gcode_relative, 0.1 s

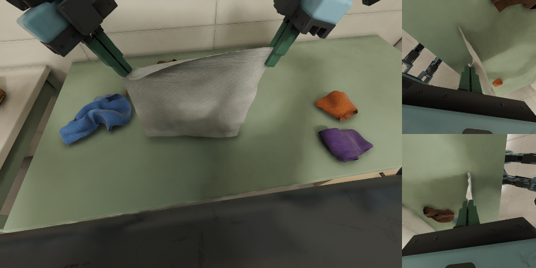R 473 -194 1076, 0 24 -97, -100 -1 -1, 2. L 474 99 1083, 0 -34 -94, 71 -66 24, 2. Base. Head -8 58. Camera 188 -10 1279, 52 -7 -85, -14 -99 0

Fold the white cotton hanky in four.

T1 G91 G1 X6.6 Y-0.2 Z-4.9 A0.0 B0.0 C0.0 S0.1
T2 G91 G1 X6.4 Y0.1 Z-5.1 A0.0 B0.0 C0.0 S0.0
